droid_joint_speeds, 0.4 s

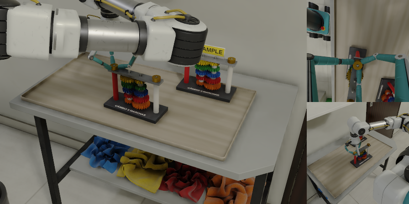R joints 79 48 -80 127 80 -95 96, 493 -142 121, 1 0 -100, 95 -31 0, 21, tips 0 -17 166, 15 7 166, -13 12 167. Torso joints 289. Base. Camera -379 -822 739, 71 43 -55, 52 -85 0

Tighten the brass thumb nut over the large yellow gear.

[0.12, 0.00, 0.10, 0.02, 0.18, -0.10, 0.02, 0.85, 0.000, -0.026, 0.008, 0.034, 0.007, 0.014, -0.025, 0.025, 0.014, 0.000, 0.000, 0.000, 0.000]
